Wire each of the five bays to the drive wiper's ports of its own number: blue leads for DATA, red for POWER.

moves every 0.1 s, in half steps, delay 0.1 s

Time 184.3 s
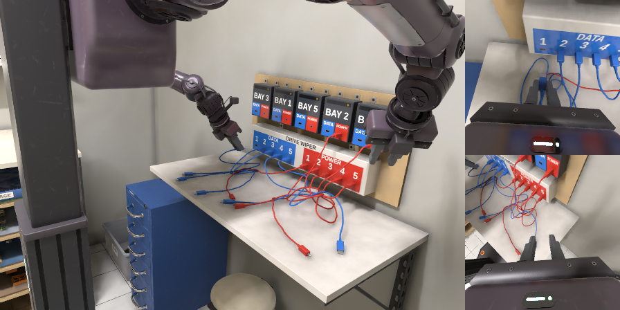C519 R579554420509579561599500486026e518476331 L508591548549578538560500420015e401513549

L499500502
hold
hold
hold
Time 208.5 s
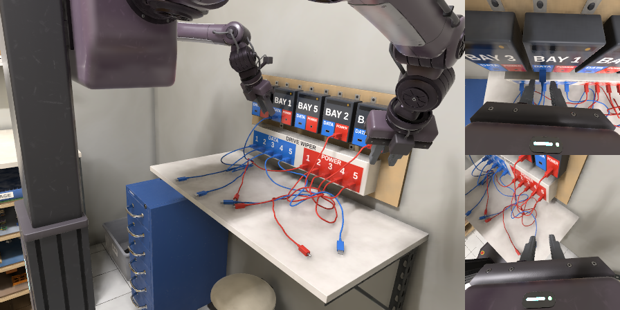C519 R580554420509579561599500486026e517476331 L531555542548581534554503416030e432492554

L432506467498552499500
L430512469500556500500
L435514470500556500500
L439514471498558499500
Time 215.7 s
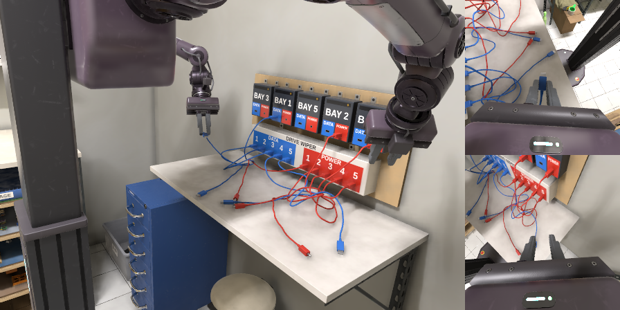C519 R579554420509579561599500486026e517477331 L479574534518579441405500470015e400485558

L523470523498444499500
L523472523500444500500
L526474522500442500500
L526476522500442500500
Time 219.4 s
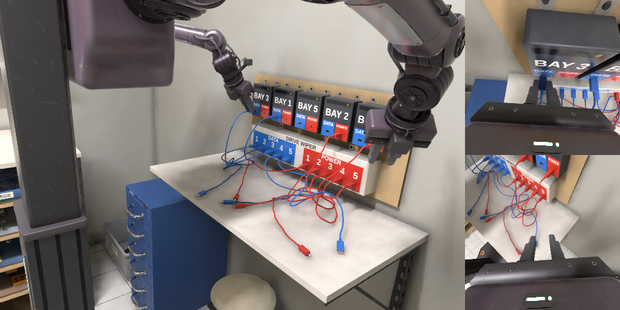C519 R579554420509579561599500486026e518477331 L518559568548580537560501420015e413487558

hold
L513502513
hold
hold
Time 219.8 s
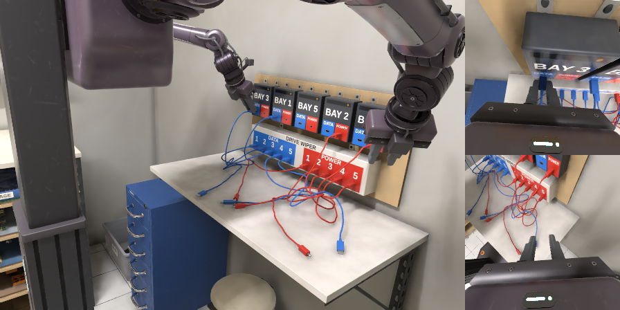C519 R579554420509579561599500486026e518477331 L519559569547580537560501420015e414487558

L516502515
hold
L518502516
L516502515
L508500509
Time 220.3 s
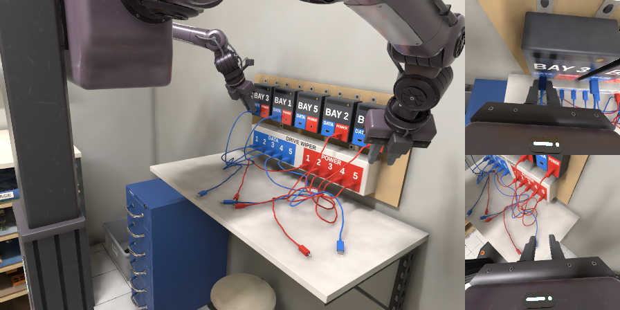C519 R578554420509579561599500486026e518477331 L519559569547580537560501420015e415487558

L499500502
L496498499
L494498498
L494498498
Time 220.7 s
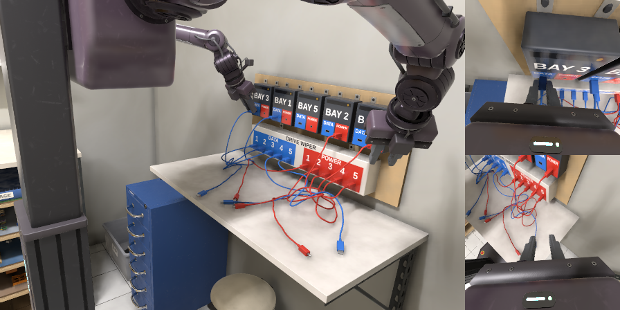C519 R580554421509579561599500486026e518477331 L519559569548580537560501420015e413487558

hold
hold
hold
L494498498500500500512
hold
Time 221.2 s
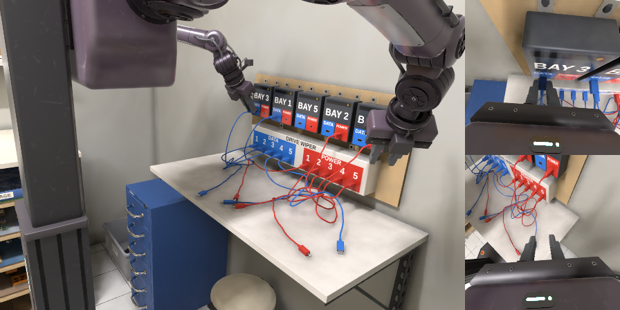C519 R579554420509579561599500486026e517477331 L519560569548579537560501420015e412487558

hold
L492498497
hold
hold
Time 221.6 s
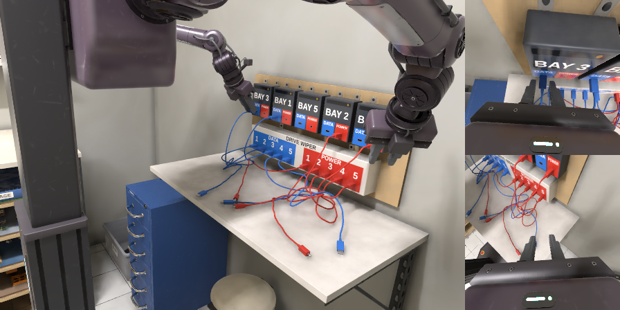C519 R579554420509579561599500486026e517477331 L519559568548579537560501420027e412487558

hold
hold
hold
hold
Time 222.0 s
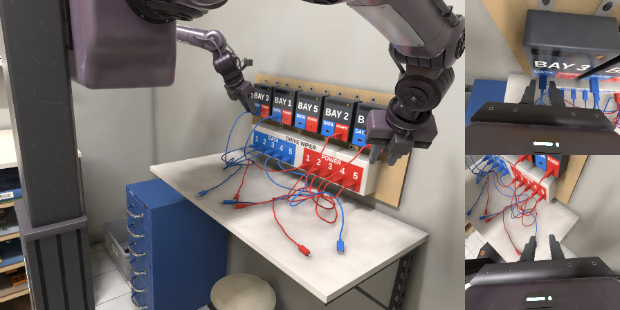C519 R579554420509579561599500486026e517477331 L519559568548579537560501420027e412487558

L491488493
L483478482500504500500
L478474463500514500500
L474480445500526500500
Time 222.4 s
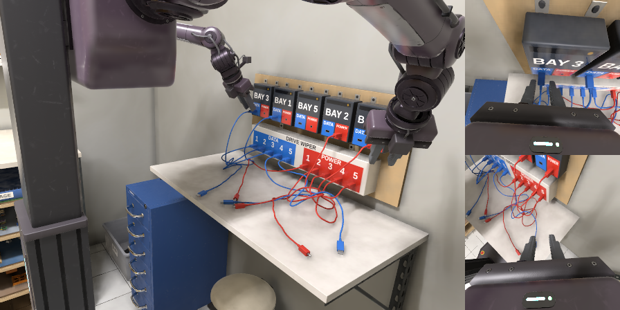C519 R579554420509579561599500486026e517477331 L517557565549579536558501418027e410487558

L480492428500538500500
L485506415500548500500e470494500
L489514410500554500500
L489514413498556499500
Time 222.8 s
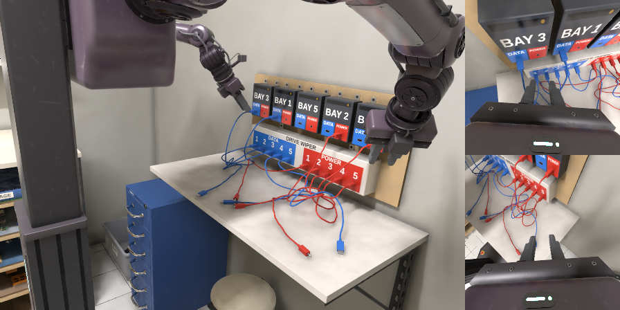C519 R579554420509579561599500486026e517477331 L513556548558579519530501405027e403485558

L488514415498554499500
L487514416500554500500
L488516417500554500500
L487516422500554500500
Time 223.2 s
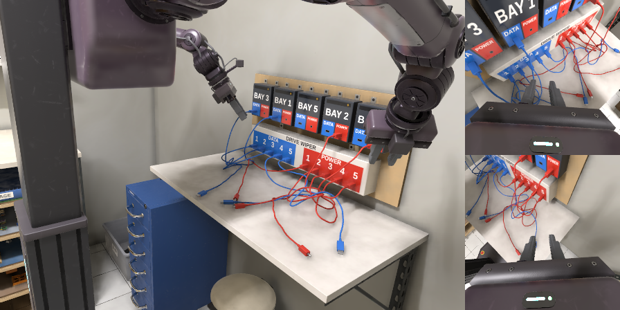C519 R579554420509579561599500486026e518477331 L511559530561579494488501401027e399486558

L488516425499554502500e523502503
L490514429499556502500e529498505
L489514433500554500500
L488514437500554500500
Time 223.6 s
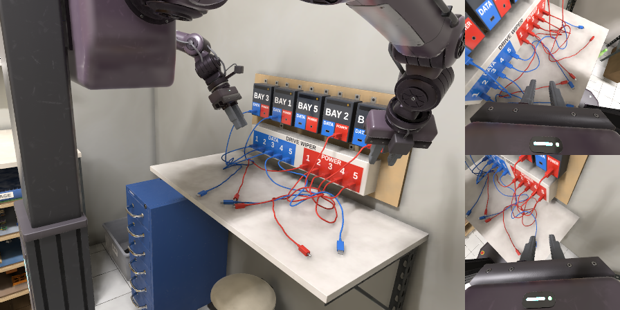C519 R579554420509579561599500486026e518477331 L509563513552580469449501414027e403487558

L487514442500554500500
L490514447500554500500
L491514453499554502500
L493514457499554502500e573494494
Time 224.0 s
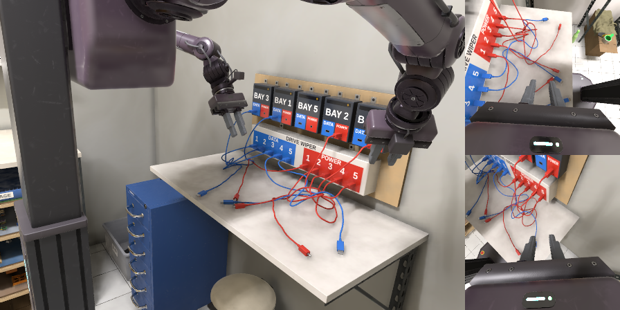C519 R579554420509579561599500486026e518477331 L507566500535580451418501443027e413488558

L494514462500554500500
L496514469500554500500
L497514475500554500500
L499516479500554500500
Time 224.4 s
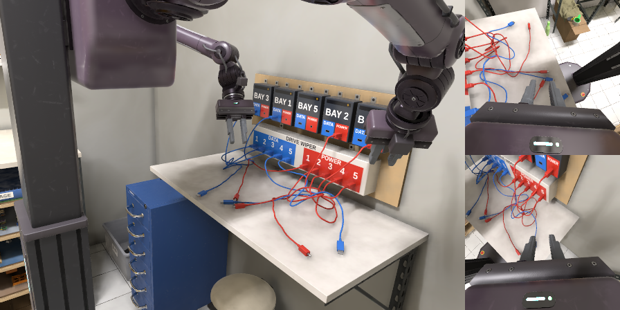C519 R579554420509579561599500486026e517477331 L506570493511580441402500481027e428487556

L503526487501548498500
L502540491501538498500
L499562494500524500500
L498580499500512500500
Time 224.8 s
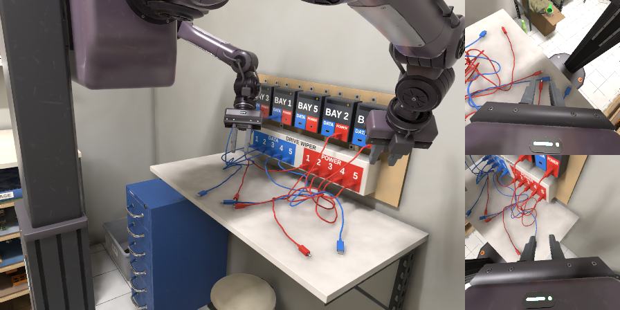C519 R579554420509579561599500486026e517477331 L507577490492580440401500514027e445486549

L497590500e533540470
L497588500
L497566500
L497540500
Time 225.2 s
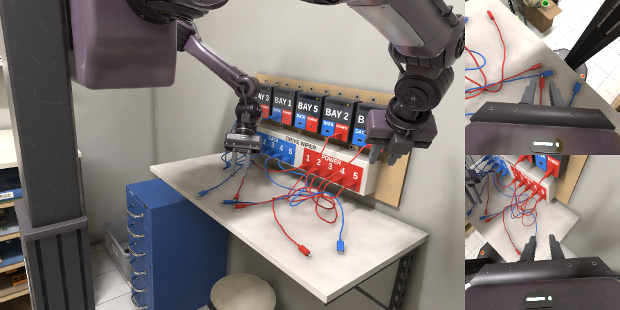C519 R579554420509579561599500486026e517477331 L507597489489580440402500518027e452495543

L497518500
L496506499
hold
hold
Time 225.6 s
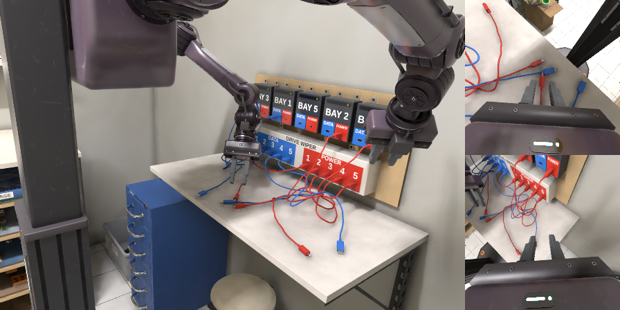C519 R579554420509579561599500486026e517477331 L507601489490580441402500517027e453498541

hold
L501504498501500511503
L502512494503500522500
L500524487502500524500
L495532484500500520500
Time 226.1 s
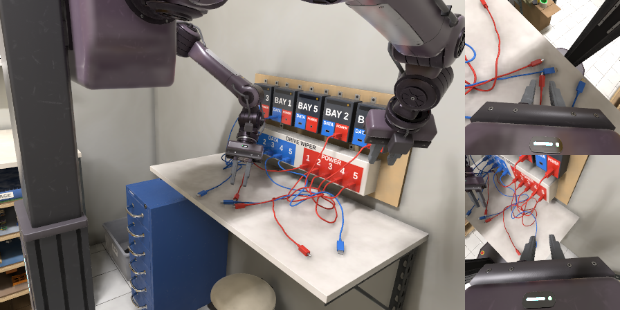C519 R579554420509579561599500486026e517477331 L508601489485579441402494517027e459499536

L490532487501500511500
L489524491
L492514497
hold
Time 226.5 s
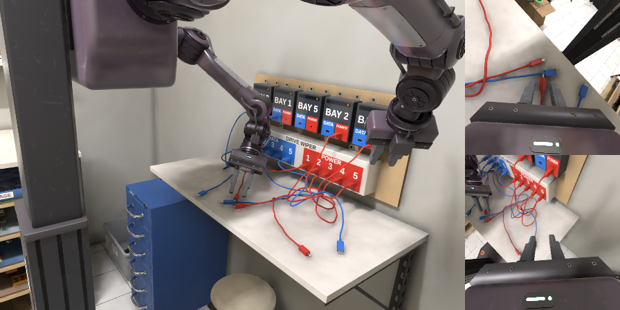C519 R579554420509579561599500486026e517477331 L507609486475577442403482517030e464504528

L497498500
hold
L497498500500500500470
hold
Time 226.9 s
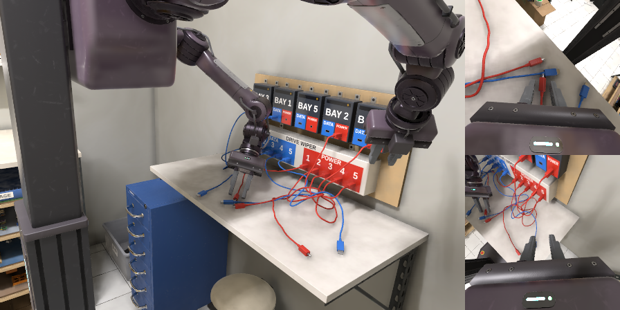C519 R579554420509579561599500486026e517477331 L507609486476578442403482517030e464504528

hold
hold
hold
hold
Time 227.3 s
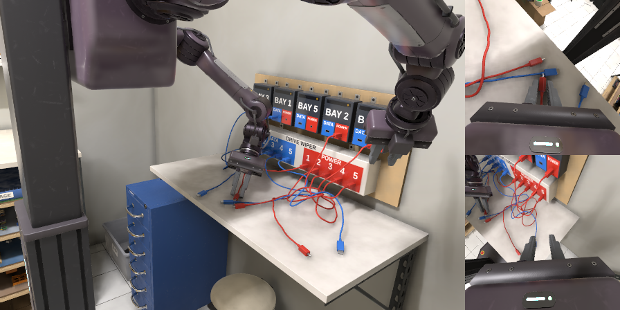C519 R579554420509579561599500486026e517477331 L507609486475578442403482517015e464504527

hold
hold
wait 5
L496482499
L496462499
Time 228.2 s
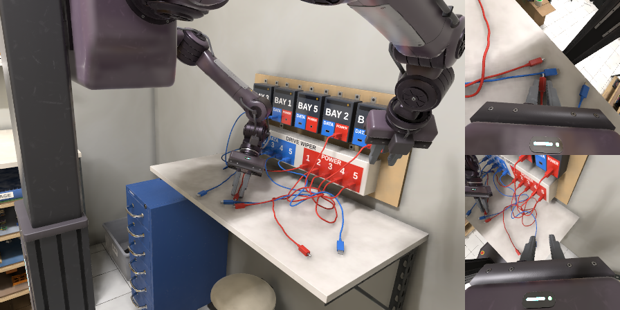C519 R579554420509579561599500486026e517477331 L507609486475578442403482517015e464504527

L497436500
L497418500500498500500
L501412498498490499500
L502420497498480499500
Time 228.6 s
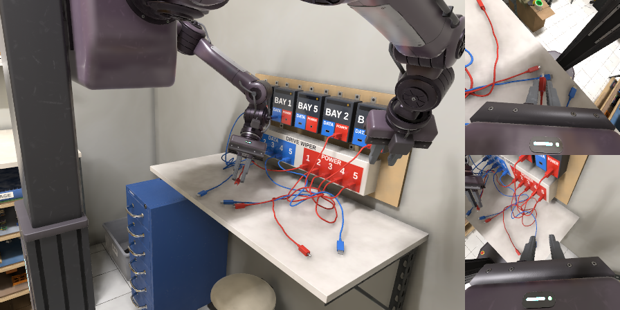C519 R579554420509579561599500486026e517477331 L507597486476578442403483516015e461497535

L506438495498466499500e449484546
L512454494498454499500
L515460497500448497500
L516464499500446497500
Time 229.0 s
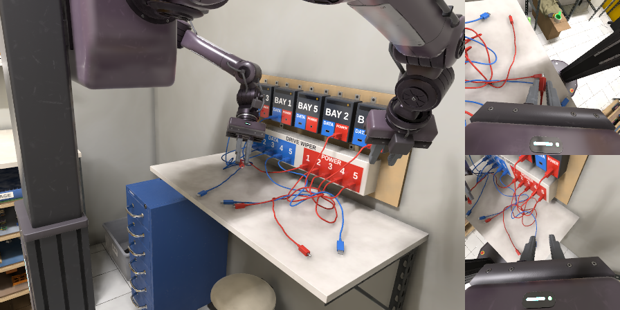C519 R579554420509579561599500486026e517477331 L510582485495578438402484487015e449493546

L518466503500444497500
L517466508501444498500
L516466512501444498500
L513466515501444498500
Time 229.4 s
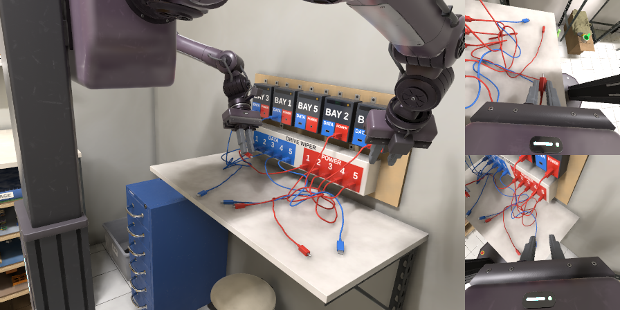C519 R579554420509579561599500486026e517477331 L513575486519578441414485452015e433496553

L512468520502446497500e456500511
L513470523502446497500e465496509
L510470526501444498500
L508470529503444500500
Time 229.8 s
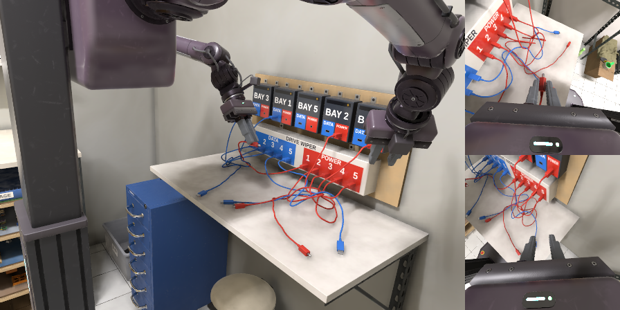C519 R579554420509579561599500486026e517477331 L517568490543579456441488420015e422497555

L507470533504446498500
L506472535504446498500
L505474539503444500500
L504478541504444501500e524494498
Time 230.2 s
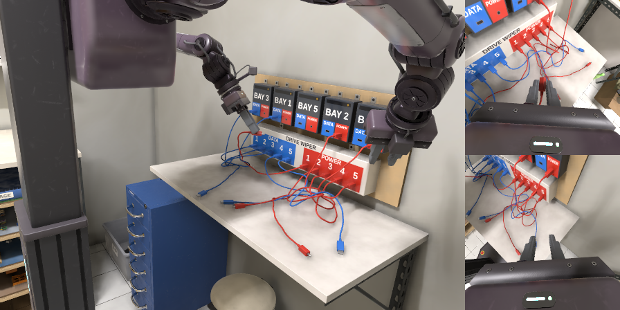C519 R579554420509579561599500486026e518477331 L519562497558579479479490403015e418497556

L506478545504444501500e536492495
L508480549506444502500e549498492
L511486557506444502500e560496488
L517494563506446502500
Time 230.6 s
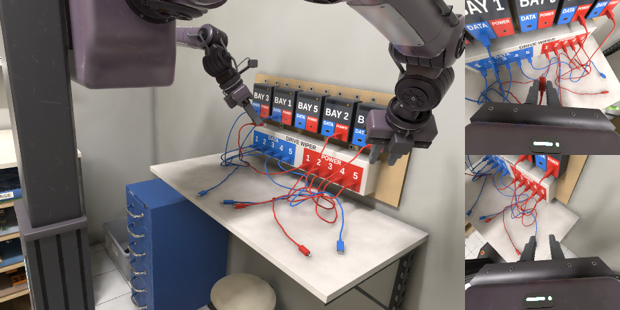C519 R579554420509579561599500486026e518477331 L521557507560579508522493403015e425496555

L526502568506452505500
L531508564506460505500
L528512549505472504500
L518510532502486501500
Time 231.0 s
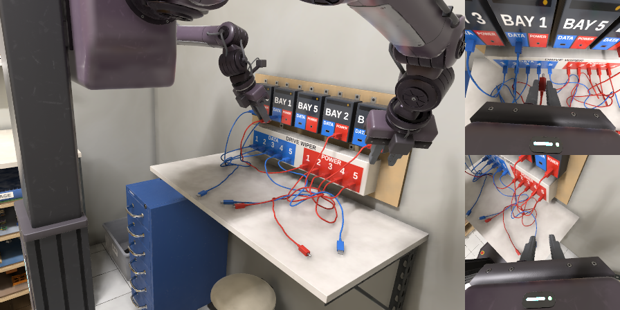C519 R579554420509579561599500486026e517477331 L528558522550580534557499418015e438496551

L508506516500494500500
hold
L496498502
L497498500
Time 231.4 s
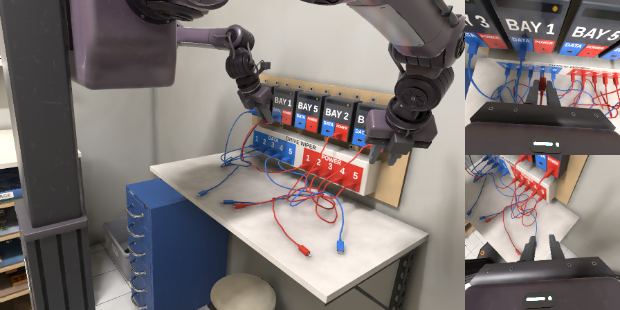C519 R579554420509579561599500486026e517477331 L530559526548580536561500421015e441496550

hold
hold
hold
hold
L512498517
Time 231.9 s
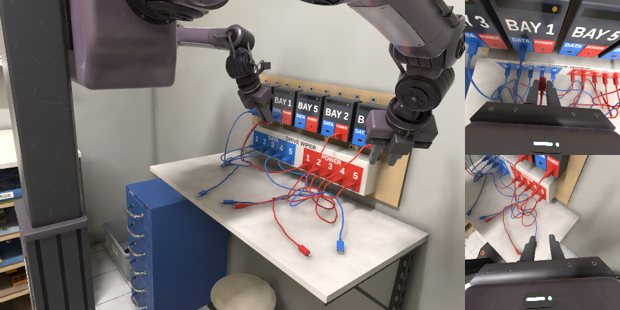C519 R579554420509579561599500486026e517477331 L531559526548580536561500420015e441496550

L529498535
L536498538499502502500
L535498533e515490494
L527498524e515490494
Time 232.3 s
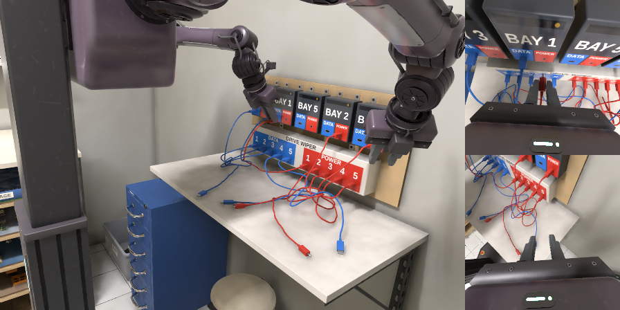C519 R579554420509579561599500486026e517477331 L536559531547581536560500420015e441496549

L519498515e512496494
L511498511e509500495
L510498510e509500495
L509498512e509498495
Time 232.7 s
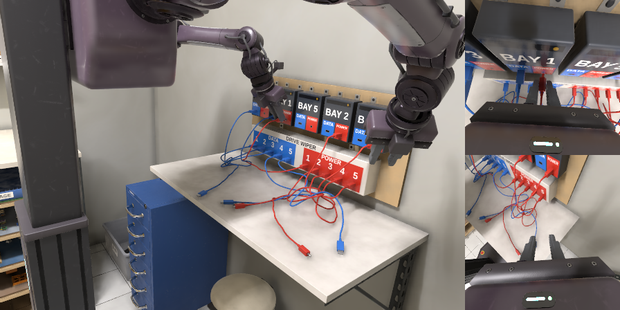C519 R579554420509579561599500486026e517477331 L542559535547581535560500420015e443494549

L511500511e512494494
L515500514e513496493
L516500515
L513502513
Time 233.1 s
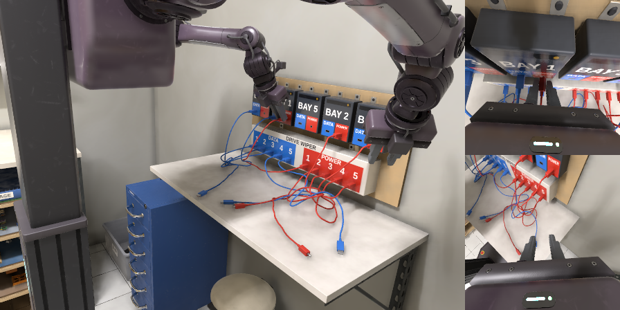C519 R579554420509579561599500486026e517477331 L543559537547581535560500420015e445494548

L511500511
hold
hold
L515500514
